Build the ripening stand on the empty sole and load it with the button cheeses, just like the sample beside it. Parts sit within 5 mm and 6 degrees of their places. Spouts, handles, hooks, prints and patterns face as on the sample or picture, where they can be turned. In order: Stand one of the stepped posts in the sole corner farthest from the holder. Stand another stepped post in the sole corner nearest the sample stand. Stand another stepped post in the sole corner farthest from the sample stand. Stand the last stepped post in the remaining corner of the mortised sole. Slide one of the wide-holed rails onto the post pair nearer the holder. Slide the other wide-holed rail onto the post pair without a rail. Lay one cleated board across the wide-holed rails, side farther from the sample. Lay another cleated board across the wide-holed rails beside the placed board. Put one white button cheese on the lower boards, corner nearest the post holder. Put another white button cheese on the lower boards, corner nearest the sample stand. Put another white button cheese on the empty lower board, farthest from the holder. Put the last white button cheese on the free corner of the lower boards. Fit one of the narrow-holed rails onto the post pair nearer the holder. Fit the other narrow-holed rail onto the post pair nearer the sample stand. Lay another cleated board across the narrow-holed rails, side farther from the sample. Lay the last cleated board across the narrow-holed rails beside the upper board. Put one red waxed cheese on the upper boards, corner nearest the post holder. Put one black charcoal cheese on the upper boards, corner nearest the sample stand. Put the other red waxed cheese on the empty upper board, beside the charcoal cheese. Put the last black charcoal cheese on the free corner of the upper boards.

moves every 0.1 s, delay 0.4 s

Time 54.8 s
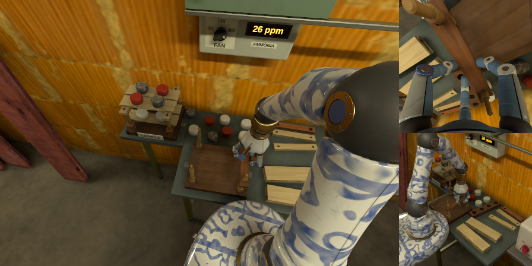C556 R543659331497600495466504594036t500475645i527515647m480510645e542535279 E518555

R500507499
R500504500
R500502500t500501500i491495497m504502500
hold
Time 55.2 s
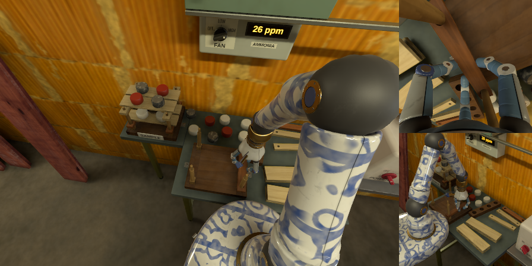C556 R543670331497600495466504594036t500475645i527515647m480510645e542540289 E518555

hold
Ri493496498m503502499
Rt500501500i498499500m501501500
R500500500t500499500i501500500m499500500
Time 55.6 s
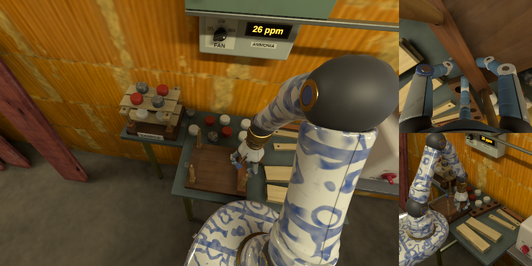C556 R543672331497600495466504594036t500476645i527514647m480510645e542541291 E518555

Rt500498500i501500500m499501500
R500499500t500497500i501501500m498501500
R500497500t500497500i502501500m498502500
R500488500t500494500i504503499m493505500
R500477500t500492501i504503500m492506501
R501462500i502502500m493505501
R502451502t500496501i500501500m495504501
R508447507500502500500i499500500
R515449514501504500500
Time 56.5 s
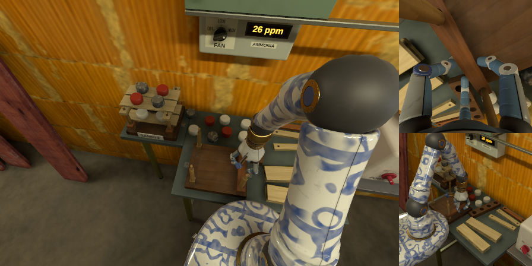C556 R543670331497600495466504594045t500471646i531516647m476512645e542540289 E518555

R526458523502506500500
R534470530502508500500
R540484535503509500500
R543496537504510500500
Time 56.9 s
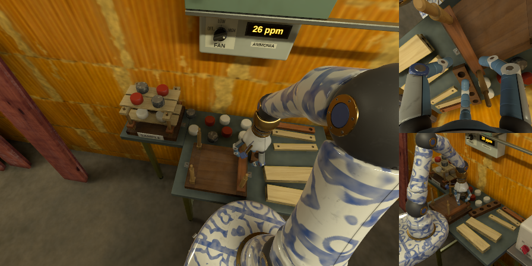C556 R544654332497600496466503594056t500464647i533518647m469517646e542534276 E518555

R543505537504510500500
R543511536504510500500
R542516536505510499500
R541520535505510499500
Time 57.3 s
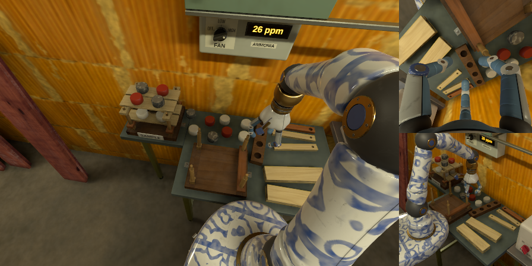C556 R558638343497600500477500597057t500464647i532518647m468518646e545534276 E518555

R541523534504509499500
R540526534504509499500
R539529533505509498500
R538531532505509498500
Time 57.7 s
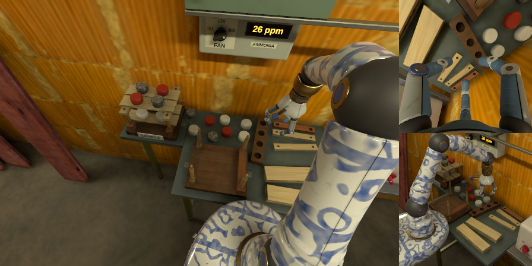C556 R576641359497600505492494600057t500464647i532518647m468518646e551541289 E518555

R536534531504508498500
R534536530504508499500
R531539527504508499500
R527539522504506498500
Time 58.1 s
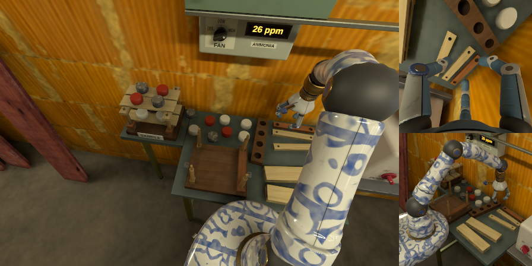C556 R591650371498600510503490599057t500464647i532518647m468518646e560552303 E518555

R517532515503504499500
R508523508502502499500
R503513503501501499500
R501506501
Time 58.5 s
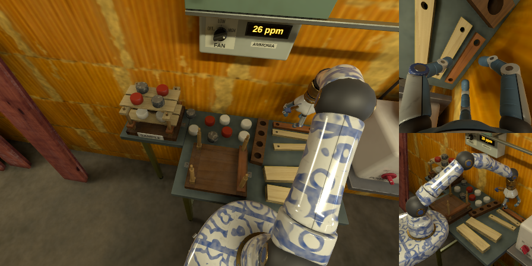C556 R608667386502599514517485598057t500464647i532518647m468518646e569569314 E518555

hold
hold
hold
hold
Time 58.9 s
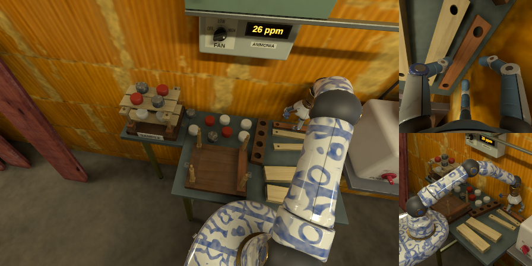C556 R613677390503599516520483597057t500464647i532518647m468518646e572579318 E518555

hold
R500507500
R500513500
R500512500497500501500
R499507497493500502500
R498504493492500502500
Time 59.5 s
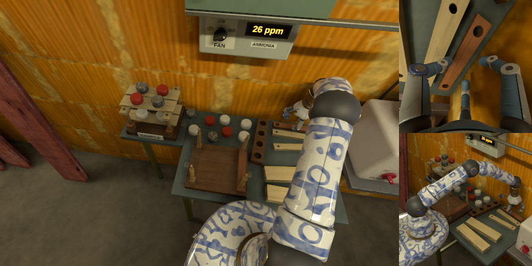C556 R613677390504599517520483596057t500464647i532518647m468518646e572579318 E518555

R498502491493500501500
R499501493495500501500
R500502498496500501500
R500504501
